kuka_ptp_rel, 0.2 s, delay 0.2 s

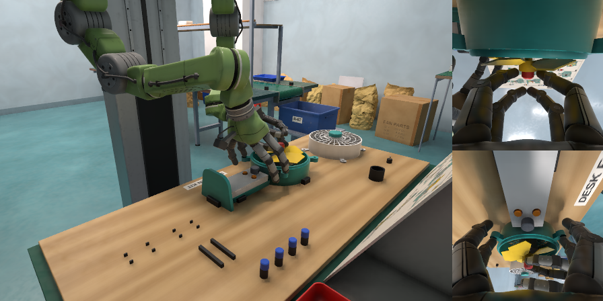R joints -16 -23 58 66 164 115 -20, 429 3 63, 0 39 -92, -100 -1 0, 115, tips 18 -65 147, 18 65 146, -18 66 146, -18 -66 146. L joints -48 -34 4 110 83 55 168, 425 87 106, 98 0 -20, 0 100 0, 28, tips 18 21 146, 18 -22 146, -18 -9 146, -18 7 147. Torso joints 761. Base. Camera 853 -475 351, -70 61 -37, 67 75 -2

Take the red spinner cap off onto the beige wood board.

R: GRIP(114.2)
R: SET_ring({ring_x 0.0, ring_y 1.0, ring_z 0.0})
L: GRIP(2.6)
L: SET_thumb({thumb_x 0.0, thumb_y -8.1, thumb_z -2.5})
L: SET_index({index_x 0.0, index_y 10.4, index_z -3.6})
L: SET_middle({middle_x 0.0, middle_y 8.1, middle_z -4.8})
L: SET_ring({ring_x 0.0, ring_y -9.7, ring_z -5.2})
